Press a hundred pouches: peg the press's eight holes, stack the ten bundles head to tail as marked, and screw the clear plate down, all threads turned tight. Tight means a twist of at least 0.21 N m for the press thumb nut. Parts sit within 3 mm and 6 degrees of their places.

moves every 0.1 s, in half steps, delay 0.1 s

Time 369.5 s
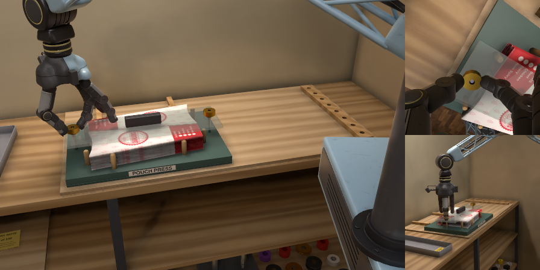C529 R423621479501600501575498566023t500475675i530603673m500521678r470595677e509502420

Rt500499500i500501500m500500501
Ri500499501m500501500
Rt500499500
Rt500499500m500500499
Rt500497500i500502499m500503499r500504498
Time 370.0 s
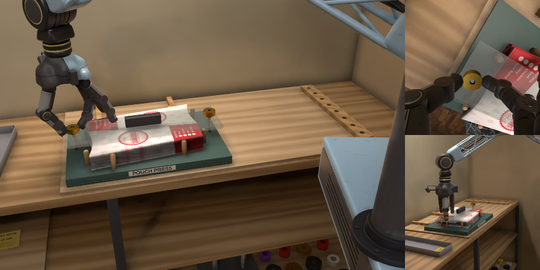C529 R423621479501600501575498566028t500473676i530604673m500524678r470595677e509502420

Rt500494499i500509494m500506499r500514493
Rt500494500i500511493m500506500r500519490
Rt500497500i500515489m500503500r500521486
R502498500500492500500i500510492r500516488
R502498500500460500500t500501500i500508493
R502498500500424500500i500506494r500507494
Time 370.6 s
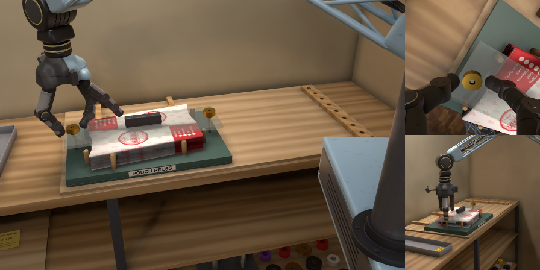C529 R423621479501600501574499567038t500468676i530618663m500529678r470617663e509502420

R502498500500406500500i500505495
R500498500498402500500r500503497
R500498500498402500500i500502498
R500500500500402502500r500501499
R500500498500402502500i500501500
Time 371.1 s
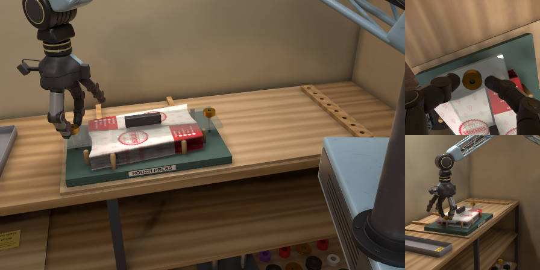C529 R423621479501600501508499600037t500469676i530624657m500529678r470624657e513501426

R500498500500402500500
R500498500500404500500
R500500500500404500500
R502498498500402500500
R500500500498402500500
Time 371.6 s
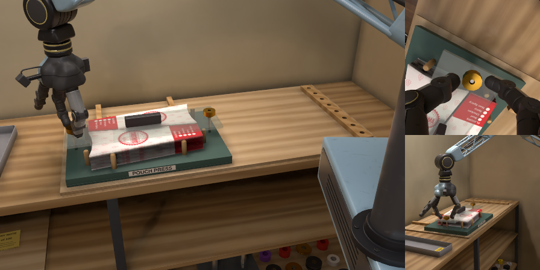C529 R423621479500600501431500572037t500469676i530625657m500529678r470625657e517502433

R500500500498402500500
R500500500500404500500
R502500498500404500500
R502500498500402500500
R502500500500402500500
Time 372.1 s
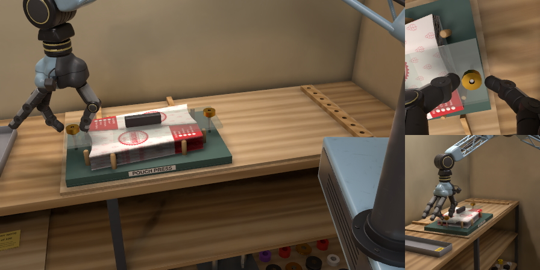C529 R423621479501600500400501495037t500469676i530625657m500529678r470625657e521504440

R500500500500402500500
R500500498500404500500
R500500498500404500500
R502498500500402500500
R502498500500422500500t500503500m500497500
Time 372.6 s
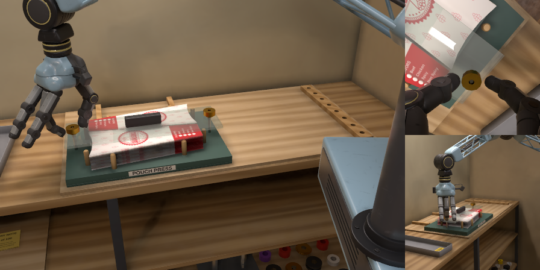C529 R423621479501600500438501422037t500469676i530625657m500529678r470625657e524507446

R500500500500460500500t500507500m500493500
Rt500510500m500490500
R500500498500500500500t500501500m500499500
Rt500506498i500498501m500492497r500497503
Rt500514494i500495504m500479491r500495505
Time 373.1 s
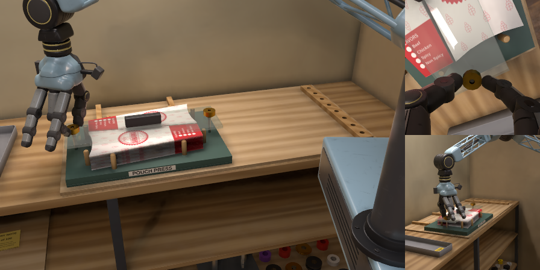C529 R423621479501600500469501405028t500473676i530625657m500524678r470625657e526509448

Rt500519493i500492507m500472488r500493506
Rt500512496i500492506m500481493r500492506
R500500498t500514495i500492506m500479492r500492506
R500502498t500517494i500492506m500476491r500492506
R500504498t500519493i500492505m500473489r500492505
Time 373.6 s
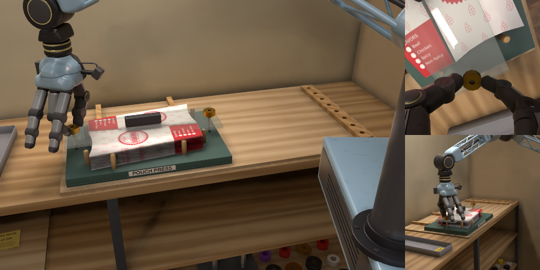C529 R423621479501600500469501405025t500474675i530615665m500523677r470615664e526509448

Rt500521492i500492505m500470487r500492505
Rt500522491i500492505m500469486r500492505
Ri500492505r500492505
Ri500492504r500492505
R500502498498504500500
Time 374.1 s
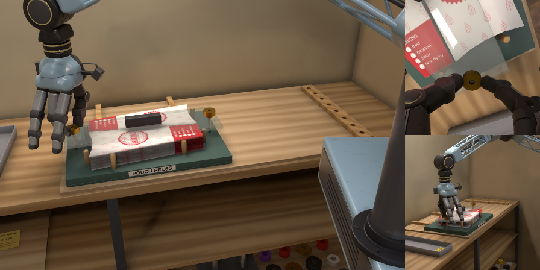C529 R423621479501600500469501405024t500474675i530604672m500522677r470604672e525509448

R500502500498522500500
R500502500500542500500i500496502
R500502498500554500500
R500502498500556500500
R500502500500556500500
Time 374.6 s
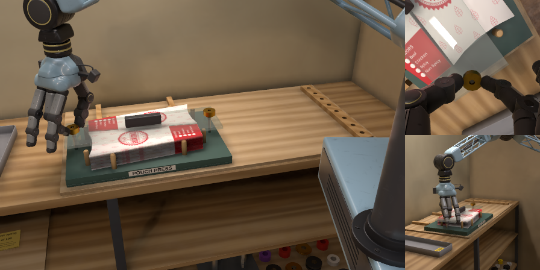C529 R423621479501600500448501415024t500475675i530596676m500522677r470599675e525508447

R500502500500556500500e495496492
R500502500500556500500
R500502500500556500500
R500502500500556500500
R500502500500556500500
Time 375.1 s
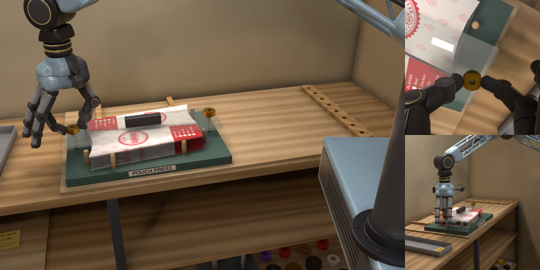C529 R423621479501600500414501448024t500475675i530595677m500522677r470599675e523507444

R500502500500556500500
R500502500500556500500
R500502500500556500500
R500502500500556500500
R500502500500556500500
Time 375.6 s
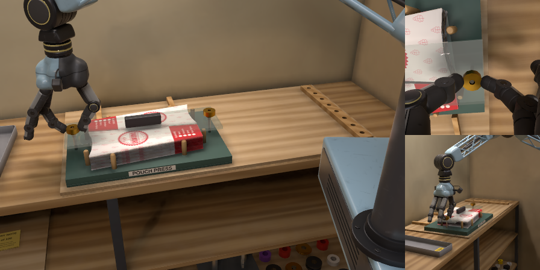C529 R423622479501600500400501494024t500475675i530595677m500522677r470599675e521505441

R500502500500556500500
R500502500500556500500
R500502500500556500500
R500502500500556500500
R500502500500556500500
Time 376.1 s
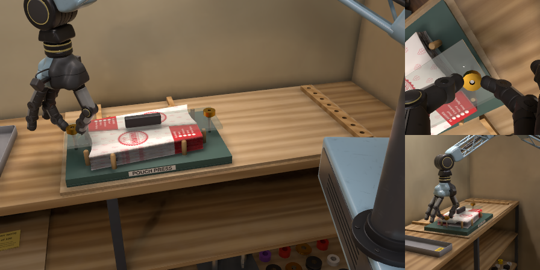C529 R423621479500600500409500541024t500475675i530595677m500522677r470599675e519503437

R502502500500554500500
R502502500500554500500
R502502500500556500500
R502502500500556498500
R502502500500556498500
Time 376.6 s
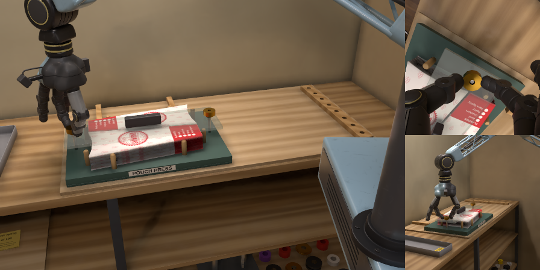C529 R423622479500600500437500578024t500475675i530595677m500522677r470599675e516502433

R502502500500556500500
R502502500500556500500
R502502500500556500500
R502502500500556500500
R502502500500556500500
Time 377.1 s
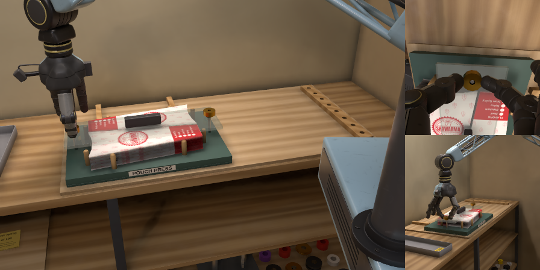C529 R423622479500600500480500598024t500475675i530595677m500523677r470599675e514502429

R500500500500492500500
R504500500
hold
hold
Rt500520493m500467486
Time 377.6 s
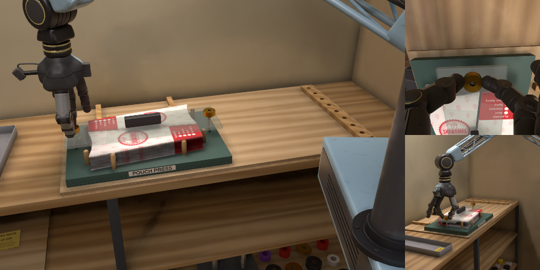C529 R422621479500600500486500599024t500476674i530595677m500523677r470598675e513501428

R502498500
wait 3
R502498500
hold
hold
R502500500
hold
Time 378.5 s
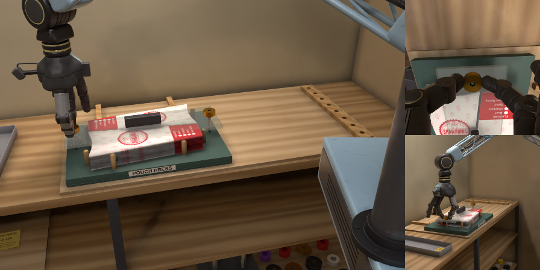C529 R422621479500600500486500599023t500476675i530595677m500523677r470598675e513502428

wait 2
R500498500
hold
Rt500511496m500481493
Rt500501500m500498500
Rt500499500m500501500
hold
Rt500500499m500500499
Rt500499500m500500499
R502500500t500497500m500502500
Rt500497500m500503500
hold
Ri500507497r500506497
R502498500t500499500i500517491r500515491
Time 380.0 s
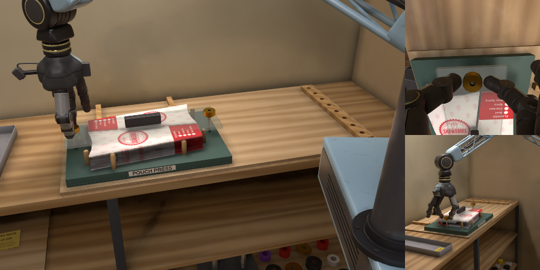C529 R422621479500600500486500599034t500471675i530595677m500528678r470599675e513502428

R506498504500500498500t500498500i500521487r500515491
R509500507t500502501i500524483m500498501r500521484
Rt500506501m500494501
Rt500509500m500491500
R500498500t500501499i500503497m500498499
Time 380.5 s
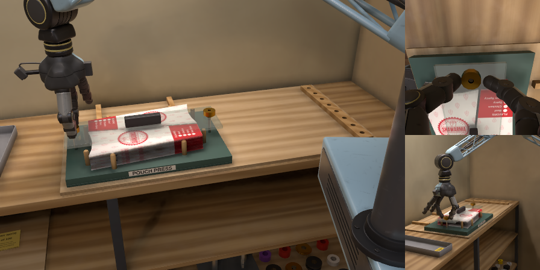C529 R423621480501600500486500599031t500471676i530623658m500525678r470620661e513502428

Rt500507497i500499501m500490496r500502498
Rt500515494i500495504m500477490r500499501
Rt500523491i500493506m500469486r500495504
Ri500493506r500493505
Rt500524491i500492506m500470486r500492506
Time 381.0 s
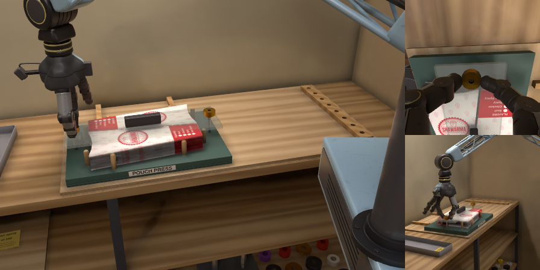C529 R424621480501600500486500599025t500473675i530619662m500521677r470617664e513502428

R500502502i500492506r500492506
R500504502500504500500i500492506r500492505
R500502502500512500500i500492505r500495503
R500502502500516500500
R500502502500512500500i500497502r500496502
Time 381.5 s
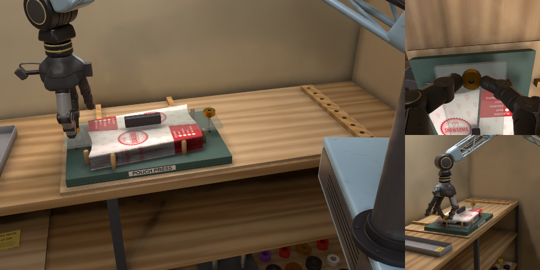C529 R424622479501600500491500600025t500473675i530608670m500521677r470606671e513502428

Ri500495503r500495503
hold
Ri500497501m500470487r500496502
Ri500499501r500498501
R500502502500506500500i500498501
R500504502500512500500r500498501
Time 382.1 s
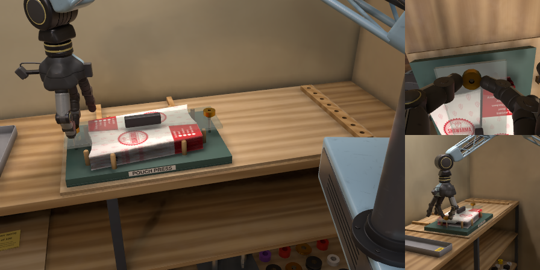C529 R424622479501600500494500600024t500473675i530603673m500521677r470600674e513502428

Ri500501499
Ri500500499
Ri500499500
hold
Ri500495502r500499500
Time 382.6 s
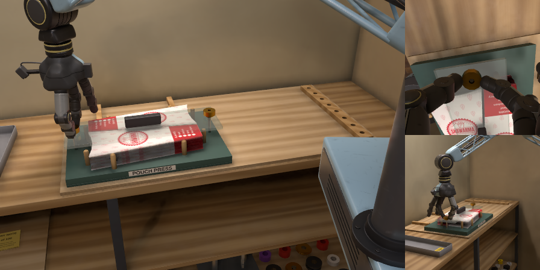C529 R424622479501600500499500600024t500473675i530600674m500521677r470598675e513502427

R500504502500506500500
R500504502500518500500
R500504502500522500500i500497501r500498501
hold
hold
hold
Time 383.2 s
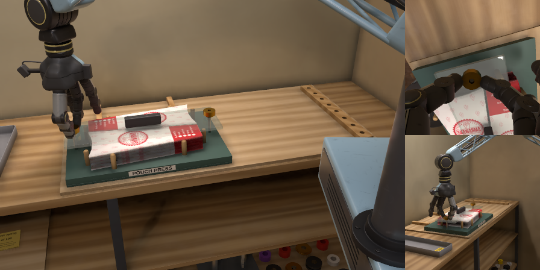C529 R424622479501600500509500600024t500474675i530595676m500521677r470596676e512502426

R498504504500508500500
R498504504500512500500
R498504502500512500500
hold
R500504502
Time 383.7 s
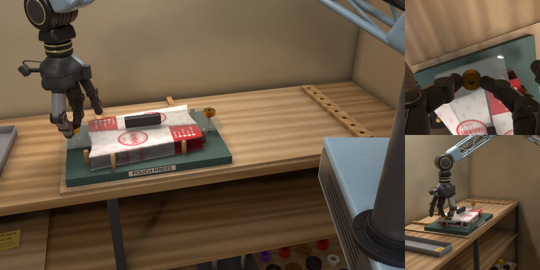C529 R424622479501600499515500599023t500474675i530594676m500520677r470595676e512502426

hold
hold
R500504502500512500500
R500504502500522500500
R500504502500518500500
hold
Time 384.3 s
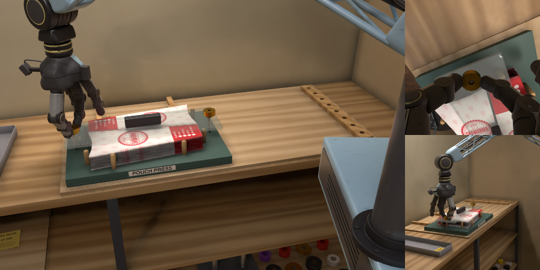C529 R423622479501600499524500597023t500474675i530594676m500520677r470595676e511502425

R502504502500504500500
hold
hold
R502504502500506500500
R502506502500512500500
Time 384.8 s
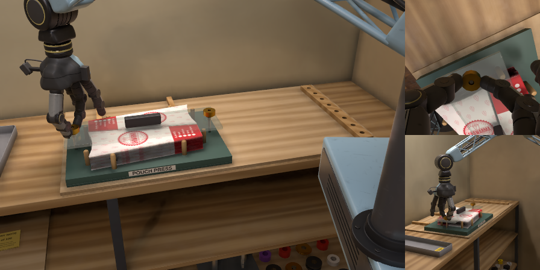C529 R423622479501600500525500597023t500474675i530594676m500520677r470595676e511502425

hold
hold
hold
R502504502500508500500
R502504502500514500500
hold
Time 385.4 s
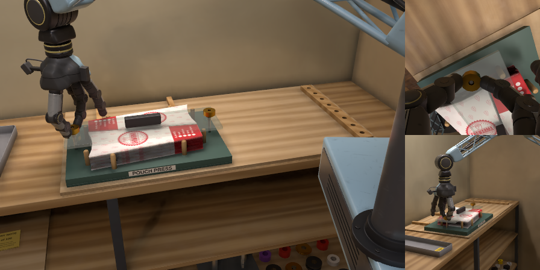C529 R423622480501600500530500595023t500474675i530594676m500520676r470595676e511502425

hold
hold
R500500500500500500500
hold
hold
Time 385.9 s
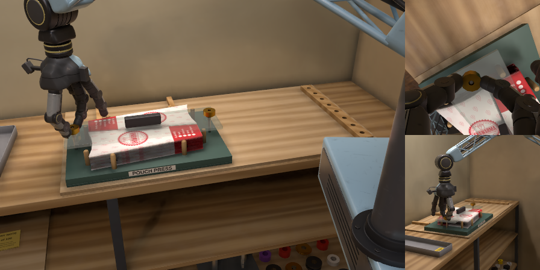C529 R423622479501600500533500594023t500474675i530594676m500520677r470595676e511502424

hold
R500500500500500500500
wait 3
Rt500516494m500480492r500499500
Rt500505498m500494498r500499500
Rt500499500m500500501r500501500
Rm500501500r500501500
Rt500499500
Rt500499500m500500499
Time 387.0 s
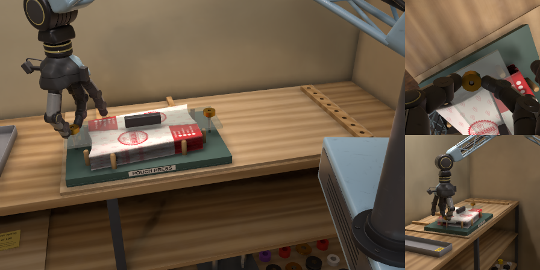C529 R423622479501600500533500594027t500472675i530594676m500523677r470596676e511502424

Rt500497500m500502500
Rt500493500i500511494m500508500r500511494
Rt500493500i500520489m500510501r500516491
Rt500496500m500507501r500517490
R502494500t500499500i500515491m500503501r500515490
R502478500498504500500i500512491r500512491
R510460503498502500500i500510492r500511491
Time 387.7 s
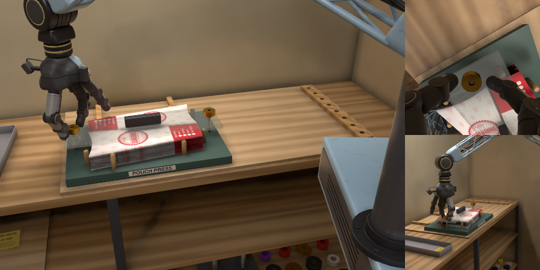C529 R423622479501600500533500594043t500466676i530614666m500532678r470613666e511502424

R529444508500484500500i500507494
R559442515502462500500
R594458524500440500500i500502498r500502498
R620482530500428500500
R634498535500422500500r500501499
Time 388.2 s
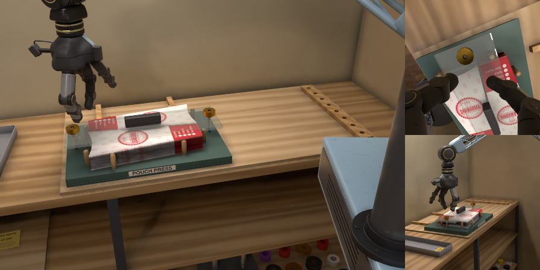C529 R434610482501600500512500599042t500466676i530624658m500532678r470624658e520490425

R634500533500420500500
R634498531500420498500
R634498533498422498500
R634498533498422498500
R636500535500422498500
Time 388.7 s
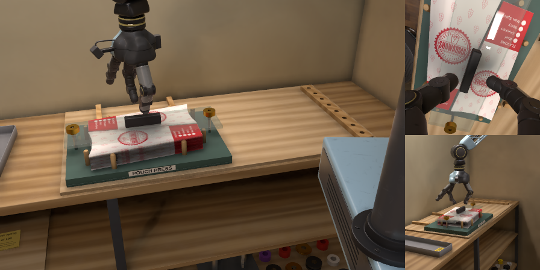C529 R467610490500600501446500584042t500466676i530624657m500532678r470625657e543474434

R634500533500422498500
R628500531500426500500
R612504527498436500500
R592512524498450498500
R557524515500472498500
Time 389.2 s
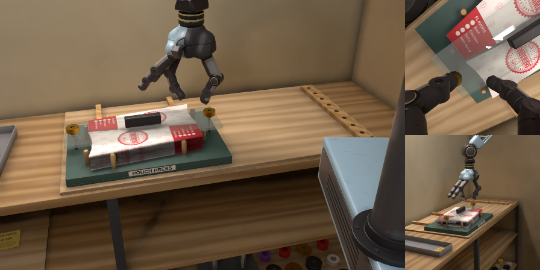C529 R499611498500600501406500535042t500466676i530624657m500532678r470625657e567466442

R529530508500490498500
hold
R502506500
hold
hold
